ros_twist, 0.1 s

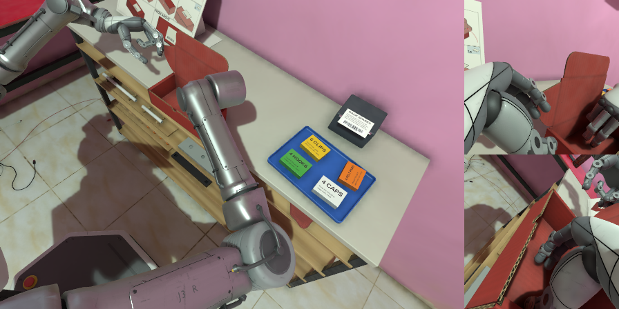R 633 12 780, 23 5 -97, -2 100 5, 48, tips 13 19 134, 26 83 136, 7 83 135, -11 43 72. L 640 216 871, -6 -81 -58, -92 27 -27, 34, tips 14 -25 134, 26 -76 135, 7 -75 135, -11 -43 72. Base. Camera 280 -366 1372, 45 30 -84, 66 -75 9

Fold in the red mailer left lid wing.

right_twist: {linear: {x: 0.000, y: 0.000, z: 0.000}, angular: {x: 0.00, y: 0.00, z: 0.00}}
right_gripper: {position: 0.033}
right_thumb: {thumb_x: 0.000, thumb_y: 0.000, thumb_z: 0.000}
right_index: {index_x: 0.000, index_y: 0.000, index_z: 0.000}
right_middle: {middle_x: 0.000, middle_y: 0.000, middle_z: 0.000}
right_ring: {ring_x: 0.000, ring_y: 0.000, ring_z: 0.000}
left_twist: {linear: {x: 0.106, y: 0.040, z: -0.004}, angular: {x: -0.81, y: 0.84, z: 0.68}}
left_gripper: {position: 0.034}
left_thumb: {thumb_x: 0.000, thumb_y: 0.000, thumb_z: 0.000}
left_index: {index_x: 0.000, index_y: 0.000, index_z: 0.000}
left_middle: {middle_x: 0.000, middle_y: 0.000, middle_z: 0.000}
left_ring: {ring_x: 0.000, ring_y: 0.000, ring_z: 0.000}
cmd_vel: {linear: {x: 0.000, y: 0.000}, angular: {z: 0.00}}
